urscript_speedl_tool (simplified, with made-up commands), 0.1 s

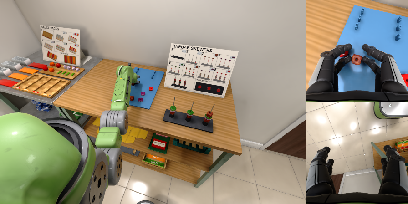R 545 728 5, 0 100 0, -88 0 48, 126, tips 18 -74 147, 18 74 147, -18 74 147, -18 -74 147. L -149 585 788, 2 71 71, 100 0 -2, 24, tips 18 19 146, 18 -20 147, -18 -21 147, -18 21 147. Base. Head 29 46. Camera 1488, 0 72 69, 100 0 0

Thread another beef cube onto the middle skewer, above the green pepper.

right: speedl(in_tool([0.000, 0.000, 0.000, 0.00, 0.00, 0.00]), a=5)
right: rq_move(0)
right: set_thumb([0.000, 0.000, 0.000])
right: set_index([0.000, 0.000, 0.000])
right: set_middle([0.000, 0.000, 0.000])
right: set_ring([0.000, 0.000, 0.000])
left: speedl(in_tool([-0.005, 0.002, 0.002, 0.00, 0.00, 0.00]), a=5)
left: rq_move(223)
left: set_thumb([0.000, 0.000, 0.000])
left: set_index([0.000, 0.010, -0.009])
left: set_middle([0.000, 0.000, 0.000])
left: set_ring([0.000, 0.000, 0.000])
set_base([0.000, 0.000, 0.00])
set_head([0.00, 0.00])
